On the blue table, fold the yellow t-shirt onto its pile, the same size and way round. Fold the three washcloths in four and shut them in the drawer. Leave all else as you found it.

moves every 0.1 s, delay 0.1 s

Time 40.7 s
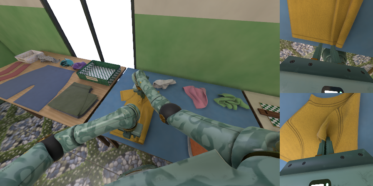C549 R506645369515599507593488466003e532587301 L490633294500600500594500467028e423593270 E486549

R498500501
R499500500
hold
hold
hold
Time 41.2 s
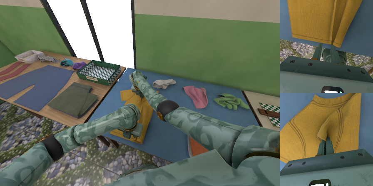C549 R505645370518598508593486466003e530585302 L490633294500600500594500467028e423593270 E486549

L502503500
L504506499
L506510499
L508513499500500500496
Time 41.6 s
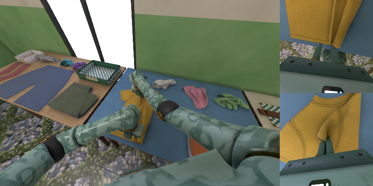C549 R505645370518598508593486466003e530585302 L491635294500600500594500467028e424593269 E486549

L507516499
L504516499
L503516498
R500499500500500499500 L502516499
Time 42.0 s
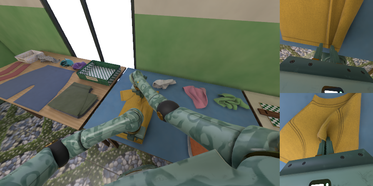C549 R505645370518598508593486466003e530585302 L493642293500600499595500467024e427597266 E486549

L501512499
L500507500501500500496e502506493
R500500499 L501503500
L501501499500500500496
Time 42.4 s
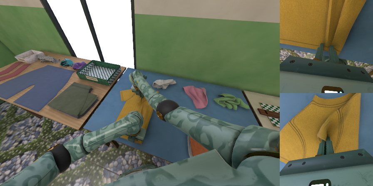C549 R505645370518598508593485466003e530584302 L494646293500600500594500467020e428600263 E486549

L501501499
L501501499500500500495
L501501499
L501501499500500500497
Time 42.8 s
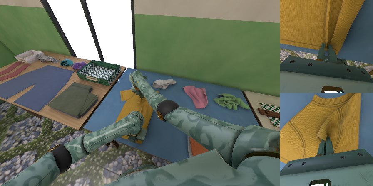C549 R505645370518598508593485466003e530585302 L494646293500600500594499467011e429600263 E486549

L501501499
L501501499500500501497
L502501499
L502501499
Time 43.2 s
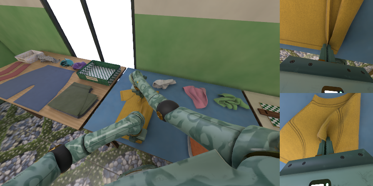C549 R505645370518598508593485466003e530585302 L495646293500600500594500467002e429600263 E486549

hold
L501501498
hold
L501501499
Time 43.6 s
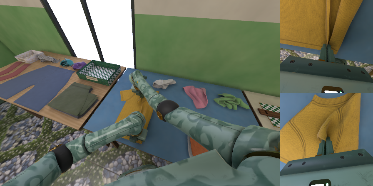C549 R505645370518598508593485466003e530585302 L495646293500600500594500467002e430600263 E486549

hold
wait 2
Le497496504
Le493488513
Le490482519
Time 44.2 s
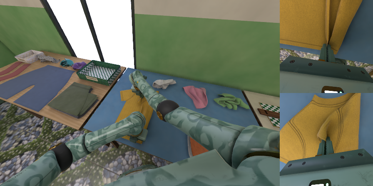C549 R505645370518598508593485466003e530585302 L496646293500600500594500467002e430599264 E486549

Le491480521
R501497499500500501500 L500499500e493482517
R504493499500500502500 L500496499e496489510
R508488497500500503500 L502492498e499494506
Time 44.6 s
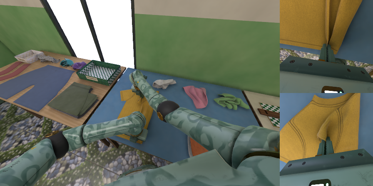C549 R506644370517598508593486466003e531585302 L496646293500600500594500467002e426591272 E486549

R511483495500500504500 L504488498e502494506
R514480494500500505500 L506486497
R516481493499499505500 L507487497
R517483492499499505500 L508489497
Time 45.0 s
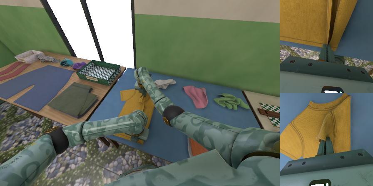C549 R511637368511599508594493466003e537591300 L498641292500600500594500467002e427589275 E486549

R519485492499500505500 L509491496
R521486491498500504500 L510492495
R521488491498500503500 L512493495501500501500
R522489491499500503500e529504500 L512494495
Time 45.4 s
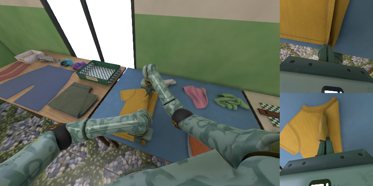C549 R519630364504600507594499467003e548596298 L502637290500600500594500467002e430586278 E486549

R523490491499500503500 L512494495500500502500
R523491491499500503500 L513495494500500502500
R523493491499500503500 L514497494501500502500
R524496491499500504500 L514498494501500502500
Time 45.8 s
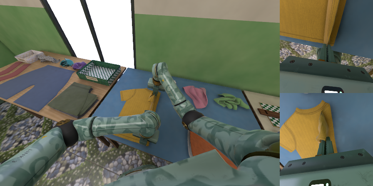C549 R529626361500600507594503467003e560598297 L507635287497600501594503467002e436584280 E486549

R525499490499500504500 L514499494501500502500
R524501491499500503500 L514500494501500502500
R523504491500500503500 L513502495501500503500
R523508491500500504500 L513504495501500503500
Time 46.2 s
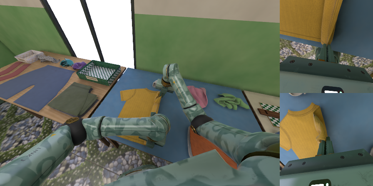C549 R540626357494600506594508467003e570600293 L514635285493600502594507467002e444583281 E486549

R522510491500500504500 L513505494502500503500
R521511492501500503500 L513505494502500504500
R521512492501500503500 L513506495501500504500
R520514493500500503500 L512507495501500503500
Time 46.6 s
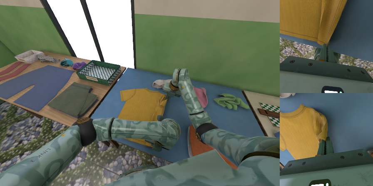C549 R550631353488599508593514467003e574604285 L519637283488599504594513467002e452582281 E486549

R519515493500499503500 L511508495501500503500
R518516493500500503500 L510509495501500503500
R517518494499500503500e492507488 L510510496501500502500
R514517495499500503500e487507491 L508509497501500501500
